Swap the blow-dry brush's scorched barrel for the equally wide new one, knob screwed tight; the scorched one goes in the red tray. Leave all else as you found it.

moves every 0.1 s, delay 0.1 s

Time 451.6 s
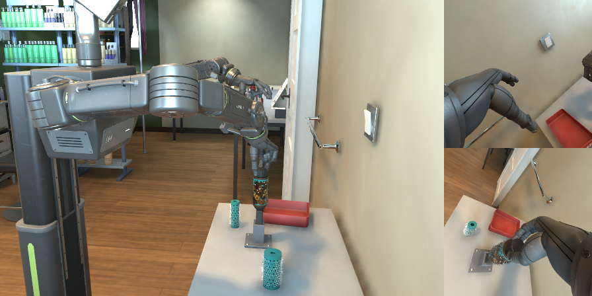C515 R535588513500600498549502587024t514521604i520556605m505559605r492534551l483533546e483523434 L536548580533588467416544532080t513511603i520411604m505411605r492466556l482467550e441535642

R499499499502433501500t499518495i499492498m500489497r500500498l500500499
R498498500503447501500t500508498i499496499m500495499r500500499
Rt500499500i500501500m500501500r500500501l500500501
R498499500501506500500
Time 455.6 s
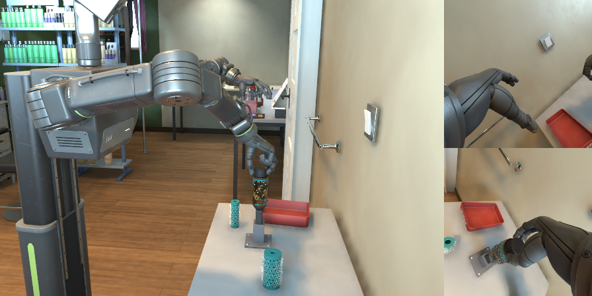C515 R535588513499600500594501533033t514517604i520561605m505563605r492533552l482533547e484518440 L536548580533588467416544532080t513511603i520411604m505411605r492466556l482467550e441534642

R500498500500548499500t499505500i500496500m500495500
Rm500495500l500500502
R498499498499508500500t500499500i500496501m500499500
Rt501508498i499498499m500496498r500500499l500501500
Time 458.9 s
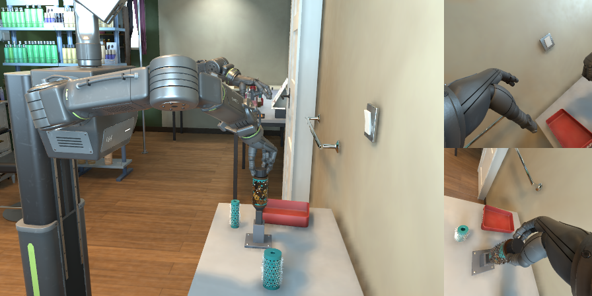C515 R534588513499600499575502567033t514516605i521561605m505563606r492535548l481534544e483519437 L536548580533588467416544532080t513511603i520411604m505411605r492466556l482467550e441535642

R501498500500571498500t499500500i499501500r500498503l501499503e510493549
R500498500500561498500t499505500i499496500m501495500r500499506l500499504
R499498500499538499500
R498499499499507499500t499505500m500494500l500500502e500497507
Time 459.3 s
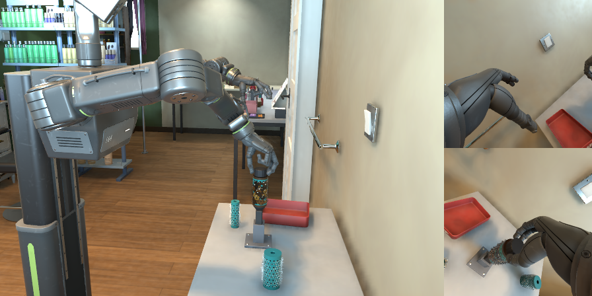C515 R535588513499600500599501487032t513517605i520561605m505562606r492534552l482533548e486517450 L537548580533588467416544532080t513511603i520411604m505411605r492466556l482467550e441534642

R498499498500472500500t500502499i500501500m500498499
R498499498500447500500t501510498i500497500m499494498r500500499l500500499e493499464
R498499498500434500500t501518495i499493498m500491496r500500497l501500498
R497499498500432500500t501521494i499491498m500488496
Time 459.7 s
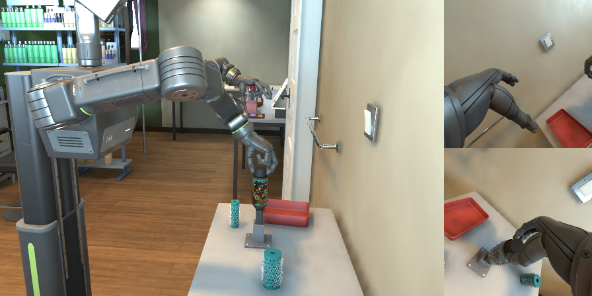C515 R535588514500600500600500492029t513518605i520559605m505560606r492534556l482533550e485516447 L536548580533588467416544532080t513511603i520411604m505411605r492466556l482467550e441534642

R498499499501435500500i499491498m500487496l501500498
R499498499501439500500t500520494i499492498r500500498l500500498
R501498499502441499500r500500498
R501499499502441500500m500488496r500500498l500500498
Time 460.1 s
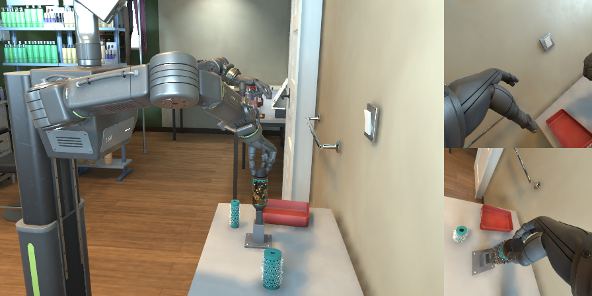C515 R534588513499600498572502570025t514521604i520557605m505559605r492534552l483533547e483519436 L536548580533588467416544532080t513511603i520411604m505411605r492466556l482467550e441534642

R500499498502438500500
R499499499502433501500t499520494r500500498l501501498
R497499499503443501500t499510497i500496499m500494498r500500499l500500499
Rt500500499i500499500m499500500r500500501l500500501
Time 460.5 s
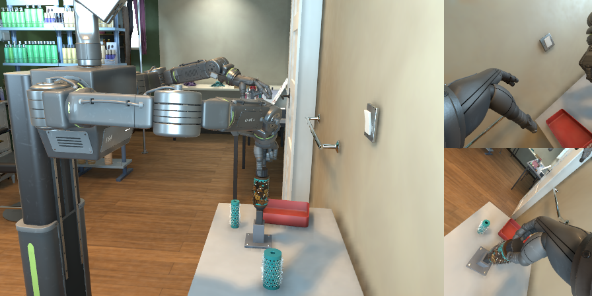C515 R535588513500600498509502600025t514520604i520557605m505559606r492534550l482533545e485535437 L536548580533588467416544532080t513511603i520411604m505411605r492466556l482467550e441534642

R498499500501498500500t500499500i500501500m500501500
R499499499499532499500t500499500i500502500m500502500e495486479
R499499499499553499500t500499500i500503500m500502500
R498499499500561499500t500498500i500503500m500503500e491457476
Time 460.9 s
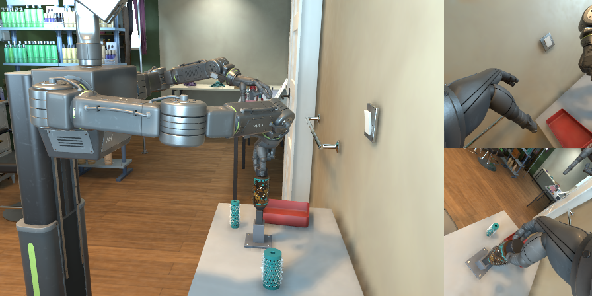C515 R535588513500600499492501600029t514518604i520558605m505561606r492534551l482533546e485538440 L537548580533588467416544532080t513511603i520411604m505411605r492466556l482467550e441534642

R497498500502561499500
R497498500502559500500e495449504
R497499501502558500500e499467512
R498499501502560500500i500501500l500500501
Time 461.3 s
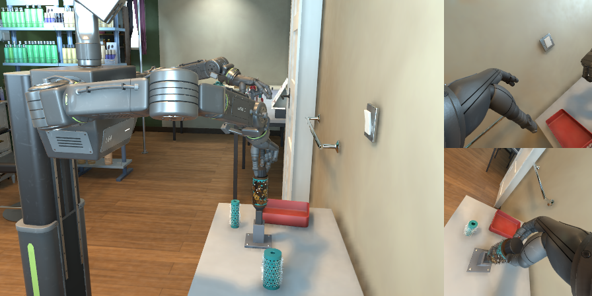C515 R535588513500600498559501581034t514516604i520561605m505564606r492534551l482533546e483523434 L536548580533588467416544532080t513511603i520411604m505411605r492466556l482467550e441534642

R500498500501565499500t499500500r500500502
R501498499501569498500i500502500l500500501e510495540
R501498500500572498500i500501500m500498499r500500504l500500503e510493552
R500498500500557498500t499505500i500496500m500494499
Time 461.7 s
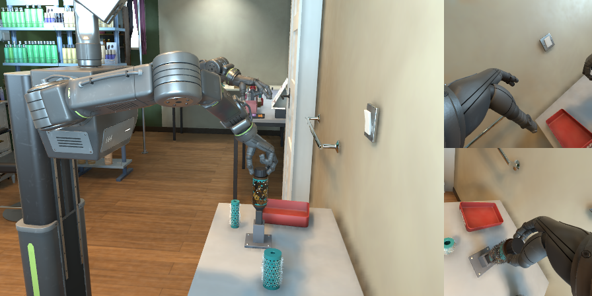C515 R535588513498600500595502531034t514516604i520561605m505564606r492534552l482533547e484518442 L536548580533588467416544532080t513511603i520411604m505411605r492466556l482467550e441535642

Ri500496500
R498499499499499500500i500496500m500495500
R498499498499466500500t501500500i500501500m501500500e496499477
R498499498500443500500t501508499i500498500m500496499r500500499l500500499
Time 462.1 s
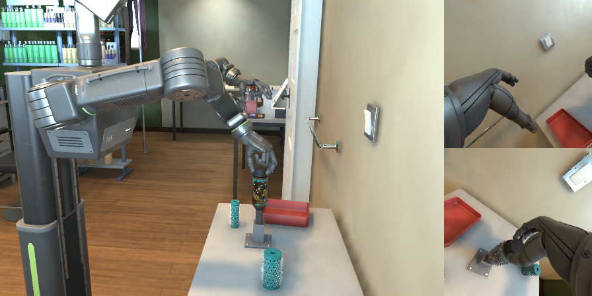C515 R535588514500600500597500476028t512519604i520558605m505560605r492534556l482533550e486517452 L537548580533588467416544532080t513511603i520411604m505411605r492466556l482467550e441534642

R498499498500432500500t501516496i499494499m500493497r500500497l500500498e490502457
R497499498501432501500t501520494i499491498m499490496l501500498
R498499499501436500500t500518494m500490496l501501498
R500498500501440499500t500519494i499490497m500488496r500500498l501501498
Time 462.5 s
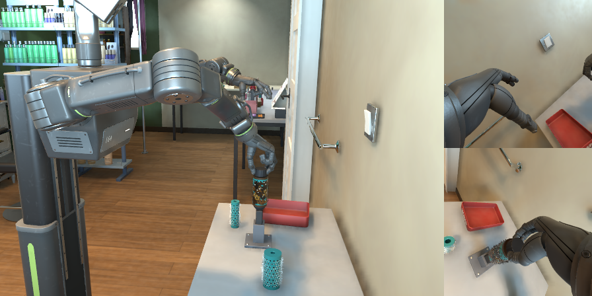C515 R535588513499600499590502544025t514522604i520558605m505560605r492534553l482533548e483517439 L536548580533588467416544532080t513511603i520411604m505411605r492466556l482467550e441535642

R501498500502440499500r500500498
R500498499502439500500r499500498l500500498
R499498498502435500500t499519494i499491498m500489497r499500498l500500498
R498498499502433500500t499517495i499493498m500491497r500500498
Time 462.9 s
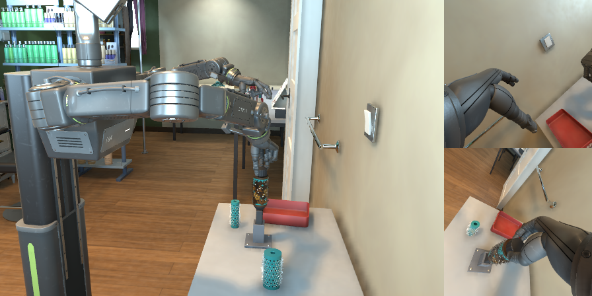C515 R535588513500600498548502587024t514521604i520557605m505559605r492534551l483534546e483528434 L536548580533588467416544532080t513511603i520411604m505411605r492466556l482467550e441535642

R498498499503448500500t499507499i499497500m500496499r501500500l501500500
R497498500502473501500t500499500i500501500m500500499r501500501l500500501
R498499500501509500500t500499500m500501500e499498495
R498499499499540500500t500499500i500502500m500502500l500500501
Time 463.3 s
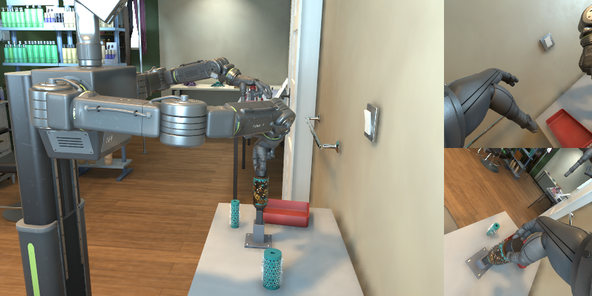C515 R535588513500600500481500598026t514520605i520558605m505560605r493534550l483534545e486540442 L537548580533588467416544532080t513511603i520411604m505411605r492466556l482467550e441535642

R498499498499557500500t500499500i500502500m500502500e490468469
R498499499500562499500t500498500i500503500m500503500
R498499500502560499500e494447496
R498499501502558500500i500501500e496455506
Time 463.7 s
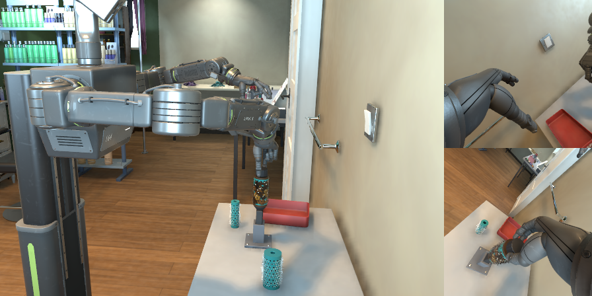C515 R535588513500600498533502594031t514518605i520560605m505563605r493534551l482534546e483531434 L536548580533588467416544532080t513511603i520411604m505411605r492466556l482467550e440534642

R498499501502557500500m500499500e500471514
R499498500501562500500t500499500r499500501l500500501
R500498500501567499500t499499500i500501500r499500502
R501497500501571498500l500500501e510494543
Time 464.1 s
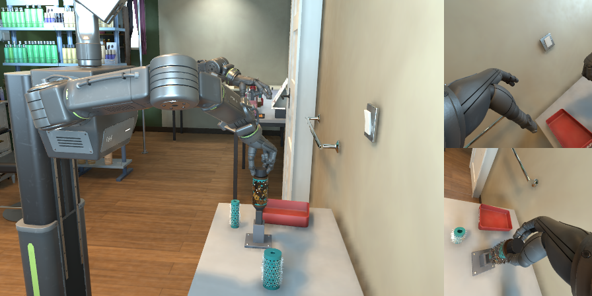C515 R534588513498600499585502553033t514517605i520561605m505563605r492534551l482534546e483519437 L536548580533588467416544532080t513511603i520411604m505411605r492466556l482467550e441534642

R500498500500569498500t499502500i500498500m500498500r500500504l500499503e509493551
R500498500499550498500t499505500i500496500m500495500l500499503
Ri500496500
Rt500505500i500496500m501500500
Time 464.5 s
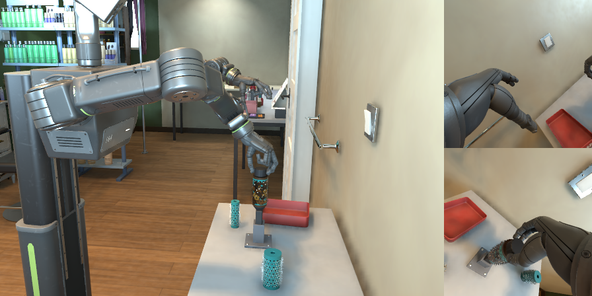C515 R535588513500600501598501480030t513518605i520560605m505561605r492533555l482533549e486516451 L536548580533588467416544532080t513511603i520411604m505411605r492466556l482467550e441534642

R498499498500502500500t501507499i499498500m500497499r500500499
Rt502515496i499495498m500493497r500500498l500500498
Rt502515496i499494498m499491497r500500497l501500498
Rt502513496
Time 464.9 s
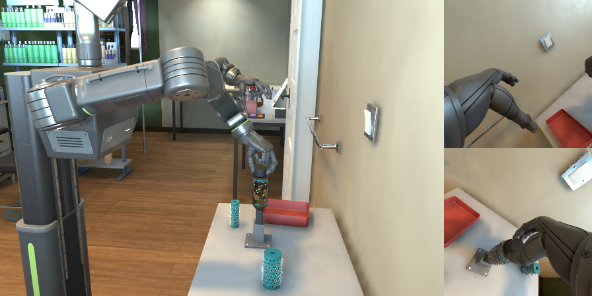C515 R535588513500600500596500472027t512520605i520558605m505561605r492533555l482533550e486516453 L536548580533588467416544532080t513511603i520411604m505411605r492466556l482467550e441534642

Rt502514497i499493499m500490498r500500498l501500498
R498499499500489500500r500500498
R498499499500467500500r500500498l500500498
R498499499500447500500e493500462
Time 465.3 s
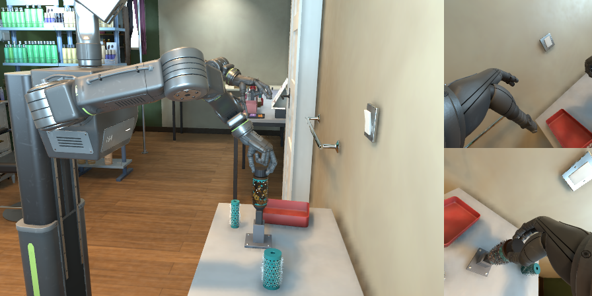C515 R535588513500600500596500473026t513521604i520557605m505560605r492533552l483533547e486516453 L536548580533588467416544532080t513511603i520411604m505411605r492466556l482467550e441534642

R498499498500434500500t500516496r500500498l500500498
R498499498500431500500t499518494i499493498m500491496r500500498
R498499498501434500500t499520494i499492498m499490496r500500498l500500498
R499499499502439500500t499521493i499491498m499489496r499501498l500501498
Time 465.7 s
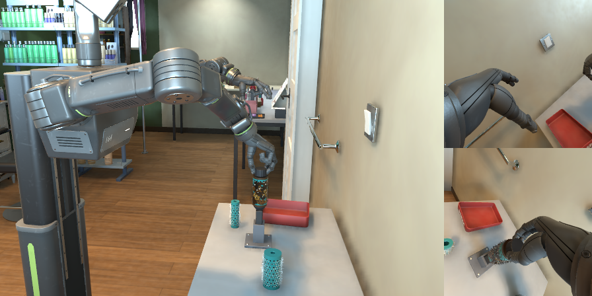C515 R535588513499600499595501531025t515521605i520557605m505559606r492533550l482533545e483517440 L536548580533588467416544532080t513511603i520411604m505411605r492466556l482467550e441534642

R500499499502441499500t498520494
R500499499502439499500
R500499498502436500500
R499499499502432501500t498519494i499492498r500501500l500501500
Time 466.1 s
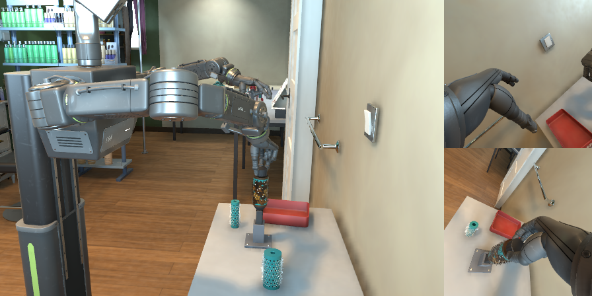C515 R535588513500600498544502590024t515521604i520557605m504559605r491534548l482534543e483527434 L536548580533588467416544532080t513511603i520411604m505411605r492466556l482467550e441534642

R498499500503444501500t499509498i499496499m501495499
Rt500499500i500501500m500500501r500499500l500499500
R497499500501502500500m500501500r500499500l500499500
R498499499499535500500t500499500i500502500m500502500e493484475
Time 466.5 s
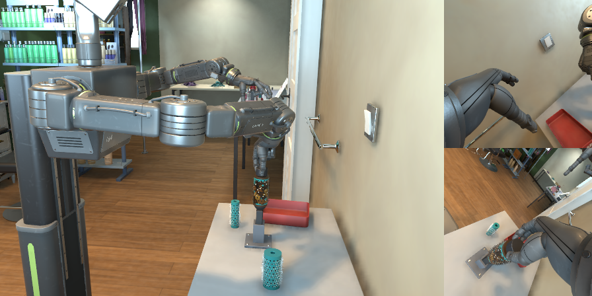C515 R535587513500600500481500598026t515520605i520557605m504560606r492534548l482535543e486539442 L537548580533588467416544532080t513511603i520411604m505411605r492466556l482467550e441534642

R498499498499555500500t500499500i500502500m500503499
R498499499500561500500t500497500i500504500m500503500
R498499500502561499500m499502500 L499499499
R498499501502559499500m500501500
